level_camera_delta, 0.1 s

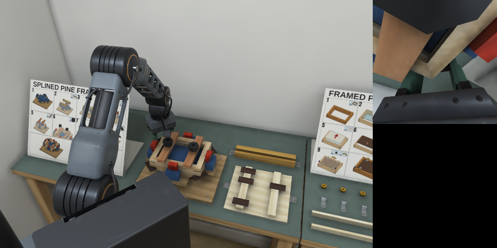R -124 804 960, 0 100 0, -89 0 -45, 51. Base. Camera 882, -3 61 79, 100 4 0

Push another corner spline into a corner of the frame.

R503499494500500500491 B500500500
